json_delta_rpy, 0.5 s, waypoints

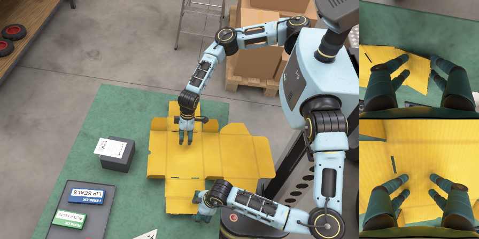R 471 22 21, -1 13 -99, -6 99 13, 40, tips 18 -28 131, 19 28 131, -19 28 131, -19 -28 131. L 403 349 27, 21 -14 -97, -3 99 -15, 40, tips 19 28 131, 19 -28 131, -19 -28 131, -19 29 132. Base. Camera 510 811 1135, -1 -62 -78, -100 -6 6

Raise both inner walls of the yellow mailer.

{"right": {"position": {"x": -0.8, "y": 0.1, "z": -5.5}, "rotation": {"roll": 0.2, "pitch": 0.0, "yaw": 0.0}, "thumb": {"thumb_x": 0.0, "thumb_y": -0.3, "thumb_z": 0.1}, "index": {"index_x": 0.0, "index_y": 0.2, "index_z": 0.0}, "middle": {"middle_x": 0.0, "middle_y": 0.2, "middle_z": 0.0}, "ring": {"ring_x": 0.0, "ring_y": -0.1, "ring_z": 0.2}}, "left": {"position": {"x": 0.9, "y": -19.1, "z": 13.6}, "rotation": {"roll": 0.2, "pitch": 0.0, "yaw": 0.1}, "thumb": {"thumb_x": -0.2, "thumb_y": -0.5, "thumb_z": 0.2}, "index": {"index_x": 0.0, "index_y": -0.1, "index_z": 0.0}, "middle": {"middle_x": 0.0, "middle_y": -0.2, "middle_z": 0.0}, "ring": {"ring_x": 0.0, "ring_y": -0.6, "ring_z": -0.2}}, "base": {"forward": 0.3, "left": -0.2, "turn_left": 0.0}}
